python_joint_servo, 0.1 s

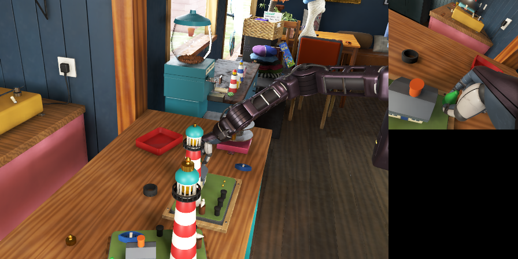R joints 79 18 -106 80 44 -48 91, 593 33 61, 0 24 -97, 100 0 0, 7, tips 13 26 104, 13 53 105, 5 38 53, -9 35 47, -18 35 43. Torso joints 739. Base. Camera 129 882 652, 45 -78 -44, -85 -52 5
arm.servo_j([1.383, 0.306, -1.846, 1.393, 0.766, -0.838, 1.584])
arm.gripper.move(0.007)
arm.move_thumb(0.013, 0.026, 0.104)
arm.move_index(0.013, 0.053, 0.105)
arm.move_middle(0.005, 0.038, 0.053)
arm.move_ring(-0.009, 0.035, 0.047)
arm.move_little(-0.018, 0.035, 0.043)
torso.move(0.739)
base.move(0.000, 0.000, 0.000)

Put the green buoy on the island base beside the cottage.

arm.servo_j([1.368, 0.308, -1.845, 1.387, 0.741, -0.827, 1.594])
arm.gripper.move(0.000)
arm.move_thumb(0.014, 0.040, 0.099)
arm.move_index(0.015, 0.039, 0.100)
arm.move_ring(-0.009, 0.036, 0.047)
